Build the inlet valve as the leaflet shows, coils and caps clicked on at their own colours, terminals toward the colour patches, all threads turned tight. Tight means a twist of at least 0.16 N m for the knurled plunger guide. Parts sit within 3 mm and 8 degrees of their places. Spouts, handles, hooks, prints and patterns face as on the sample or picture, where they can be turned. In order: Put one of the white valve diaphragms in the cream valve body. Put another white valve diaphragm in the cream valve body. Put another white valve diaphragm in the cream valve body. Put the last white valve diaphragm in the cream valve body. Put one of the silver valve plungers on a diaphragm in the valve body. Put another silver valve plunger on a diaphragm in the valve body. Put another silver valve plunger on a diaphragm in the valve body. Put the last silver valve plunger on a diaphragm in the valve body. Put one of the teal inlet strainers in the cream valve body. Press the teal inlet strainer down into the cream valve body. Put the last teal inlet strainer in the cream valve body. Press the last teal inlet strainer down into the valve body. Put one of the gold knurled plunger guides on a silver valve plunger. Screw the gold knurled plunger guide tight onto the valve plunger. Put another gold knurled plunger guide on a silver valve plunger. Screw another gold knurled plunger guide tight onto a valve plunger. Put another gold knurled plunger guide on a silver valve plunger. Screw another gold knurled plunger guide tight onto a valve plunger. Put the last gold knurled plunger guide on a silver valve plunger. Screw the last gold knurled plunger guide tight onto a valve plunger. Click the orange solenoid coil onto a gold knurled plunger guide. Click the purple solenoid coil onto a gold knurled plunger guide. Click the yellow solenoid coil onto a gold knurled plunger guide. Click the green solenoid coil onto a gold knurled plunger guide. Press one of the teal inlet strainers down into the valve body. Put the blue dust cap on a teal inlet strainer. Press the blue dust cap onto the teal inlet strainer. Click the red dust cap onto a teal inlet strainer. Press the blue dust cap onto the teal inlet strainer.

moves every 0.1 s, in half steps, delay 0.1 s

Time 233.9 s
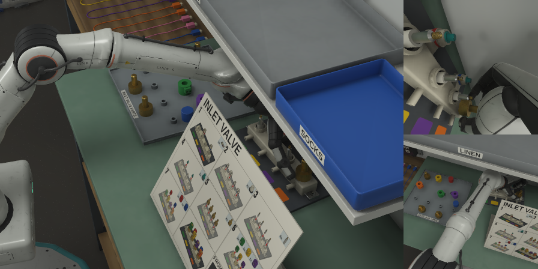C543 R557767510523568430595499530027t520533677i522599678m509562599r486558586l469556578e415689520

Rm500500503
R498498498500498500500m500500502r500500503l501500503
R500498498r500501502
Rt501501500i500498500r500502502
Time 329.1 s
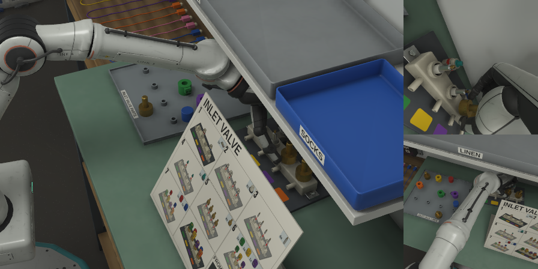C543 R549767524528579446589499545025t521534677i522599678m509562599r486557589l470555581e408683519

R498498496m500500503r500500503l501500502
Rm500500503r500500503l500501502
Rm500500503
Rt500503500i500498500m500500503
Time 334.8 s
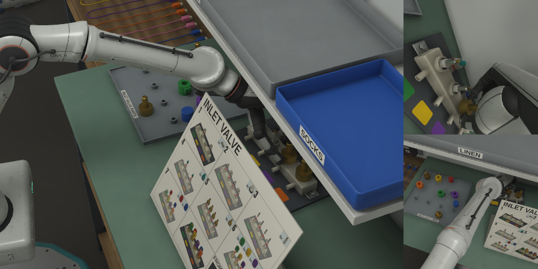C543 R549767524533579448586498552018t521539677i522595678m509561605r486557594l470555585e405681517

Ri500495500
Rt500506499i500496499r500500499l500500499
Rt501513497i501490497m500500496r500500496l500501497
Rt501519495i502483495r500500496l501501496
Rt502518495m500500495r500500496l501501496
Rt502518495i503482495m500500495r500500496l501501496
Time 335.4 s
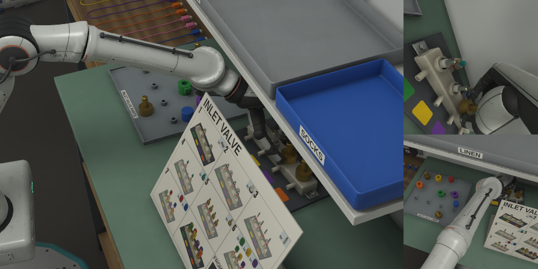C543 R549767524533579448586498552015t521540676i522592678m509562602r486557591l470556582e405681517

R498498500500498500500r500500496
Rm500500496r500501496l500501497
R498498500502498500500m500500496r500501496l500501497
R500498500504510502500
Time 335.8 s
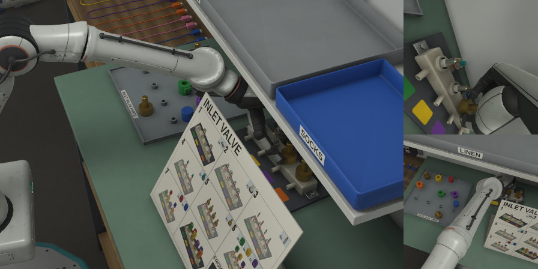C543 R549767524534579448585498553014t522541676i522592678m509562595r486557585l470558577e405681517

R504498500504526504500m500500496r499501496l500501497
R506498502508548504500
R508496502512564503500m500501497r499502498l500501498
R508496500510560502500
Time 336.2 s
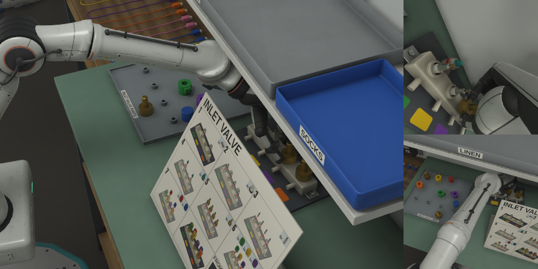C543 R549767524522582447594498535015t521541676i522592678m509562591r486558581l469559574e409684520

R506498500506546502500m500502498r500502499l500500499
R502498500504528500500
hold
hold
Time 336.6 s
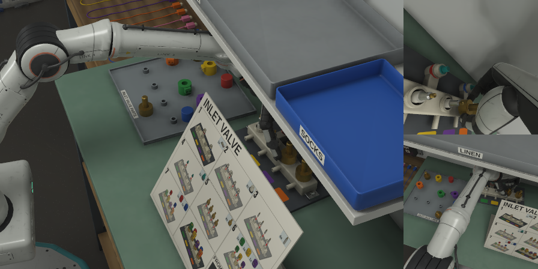C543 R550767524502586448600498501016t521540676i522591678m509564589r486560580l469559572e417691524

R500498500502514500500
R502498498506530500500
R504496496508544500500
R506496494510556498500
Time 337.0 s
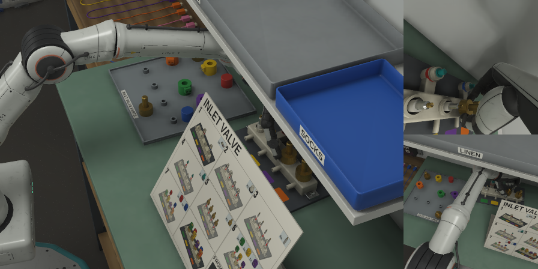C543 R550767524497587450599497489016t521540676i522591678m509564589r486560580l469559572e420694526

R504498496508552498500
R502498496506540498500
R500498498504522498500
hold
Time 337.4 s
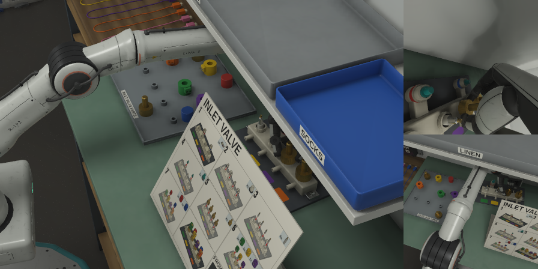C543 R550767524482590460589497454016t521540676i522591678m509564589r486560580l469559572e430708530

hold
R498498498500502500500t503515496i502487496r500501499
R498498498498500500500t501506499i500495499
R498498500496482502500t500499500i500501500r500499500
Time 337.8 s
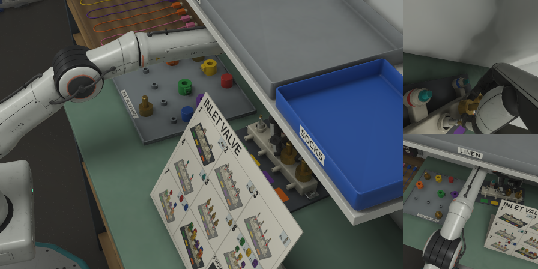C543 R550767524482590461587497451016t521540676i522591678m509564589r486561580l469559572e431710530

R496498502494460504500i500501500r500499500
R492498502490446502500t500499500i501502500
R490500502488438503500t499498500i500502500
R490500502488434501500t499496500i500504500
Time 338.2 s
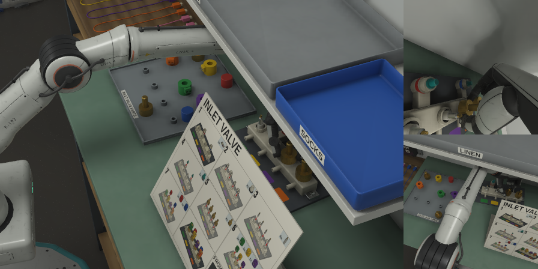C543 R550767524490587452597498476019t521538676i522593678m509564589r486560580l469559572e424699528

R490500500488430499500
R486500499490426496500
R486500499492434496500m500498507r500500504l500499502
R490498496494446496500t501500500i500501500m500499508r500498505l501497508
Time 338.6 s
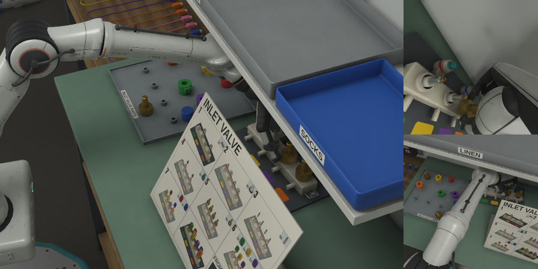C543 R550767524517581444596499528025t520534677i522597678m509564589r486560580l469559572e411685521

R494498496498468496500i499501500m499500508r500498510l501498505
Ri499501500m499500509l502497505
Rm500500503r500499506l501498504
Rm500500503
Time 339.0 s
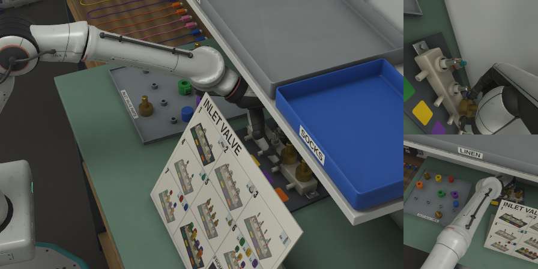C543 R549767524533579448585498552025t521534676i522599678m509562599r486558589l470556579e405681517

Rt500502500i500499500m500500504r500500503l500501504
R498498498500500500500t500505500i500496500
Rm500500503
Rt500504500i500495500
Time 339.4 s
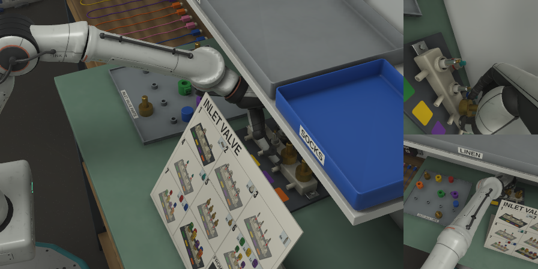C543 R549767524533579448586498552022t521536676i522598678m509562604r486557594l470555584e406681517

R500498500t500504500i500495500
Rt500499500i500495500
Ri500495500
Rt500507499i500495499m500500499r500500499l500500499
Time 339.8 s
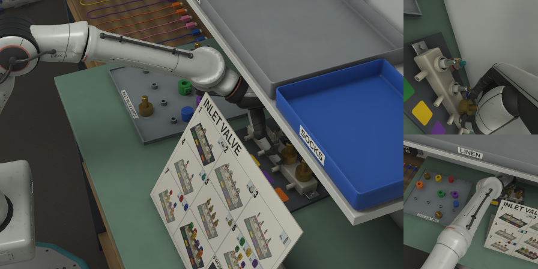C543 R549767524533579448586498552018t521538677i522592678m509562605r486557594l470556585e406681517

Rt501515497i501489497m500500496r500500496l501500496
Rt502521494i503483494m500499495
Rt502520495m500500495r500500496l501501496
Rt502521495i503482495m500500495r499500496l501501496
R498498500500498500500i502482495m500500496r499500496
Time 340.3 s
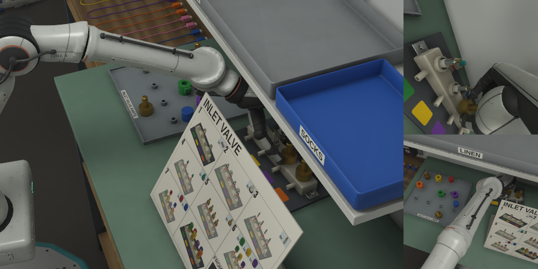C543 R549767524533579448586498552015t521540676i522591678m509562600r486557589l470556580e406681517

R498498500500496500500m500500496r500501496l500501497
Rt502520495m500500496r500501496l500501497
R500498500502510502500m500500496r500501496l500501497
R502498500506526504500m500500496r500501496l500501497
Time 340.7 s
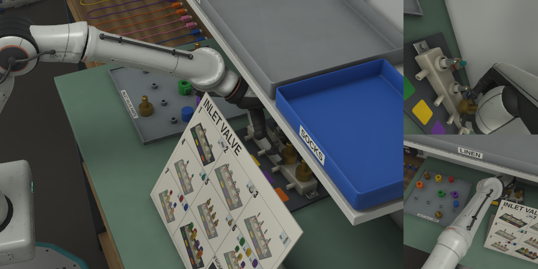C543 R549767524534579449585498553015t521540677i522591678m509562594r486558584l470558576e405681517

R506498500508544504500
R508496500510562504500m500502498r499502498l500501498
R508496500512568501500
R510496498512570499500
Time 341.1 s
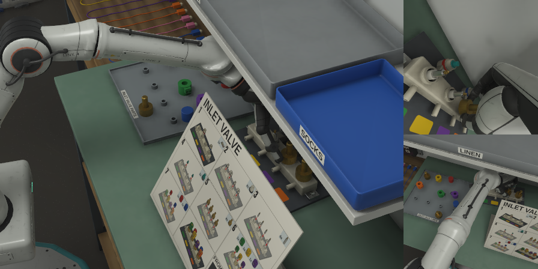C543 R549767524514583447597499524015t521541677i522591678m509563590r486559580l469559573e412686521

R508496496512568497500m500501499r500502499
R508496496510566498500
R506498494508556498500
R502498496506546496500
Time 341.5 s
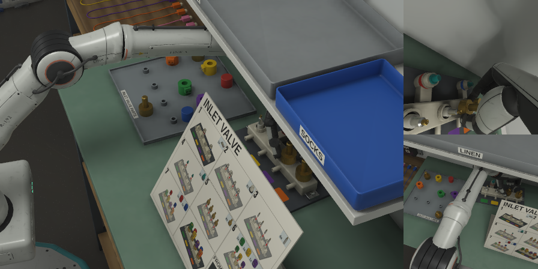C543 R550767524489589455596498473016t520540677i522591678m510564589r486561579l469559572e425700528

R500498496504528498500
R500498498500512500500
hold
hold
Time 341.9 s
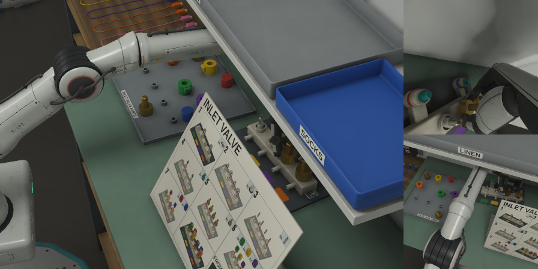C543 R550767524481591462587498451016t520540677i522591678m510564589r486561579l469559572e432710530

Rt504515497i502488497
R498498498500498500500t501504499i500496499
R496498500496482502500t500499500i500501500
R496500502492462502500t500499500i500501500
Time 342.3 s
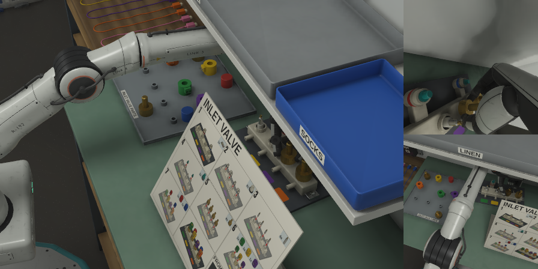C543 R550767524482590460589497454017t520539677i522591678m510564589r486561579l469559572e432710530

R492500502490446502500t499499500i500502500
R490500502490438502500t499498500i500502500
R490498502490434500500t500495500i500506500m500500503r500499502l500499502
R488500503488428499500t501495499i500506499m500498509r500498506l500498505
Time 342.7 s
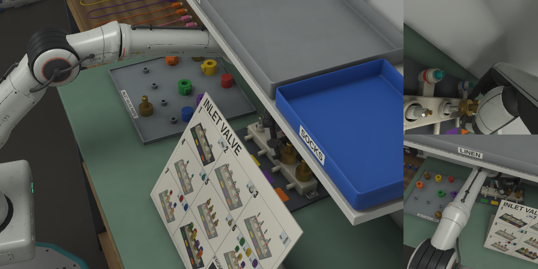C543 R550767524498585448600498493022t520536677i522595678m510565589r486561579l469559572e421696527

R486500501488426497500t501498500i500503500m500497511r500495507l501497508
R486500499490434496500m499498510r500498508l501499505
R490498496494448496500t501502500m499500507l501500504
R494498496498468496500m500500503r500501505l501500502
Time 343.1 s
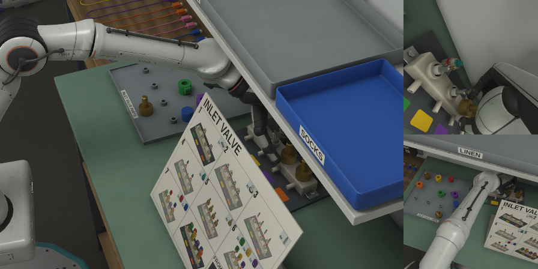C543 R549767524527579445590499543026t521533677i522599678m509561602r486557589l469556580e409683520

Rm500500503r500500503l500500502
R498498498502498500500r500500503l500500502
Rl500500502
hold
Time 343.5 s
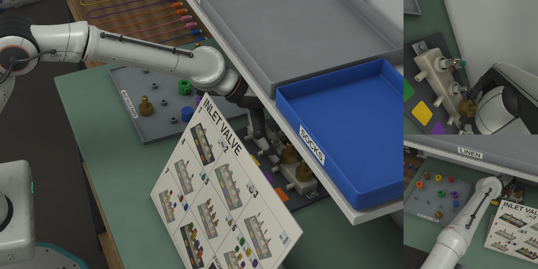C543 R549767524533579448586498552024t521534677i522599678m509561605r486558593l469556583e406681517

Rt500502500i499498500m500501500l501499502
Rt500505500i499495500
Rt500505500i500495500
Rt500505500i500494500
Rt500499500i500494500
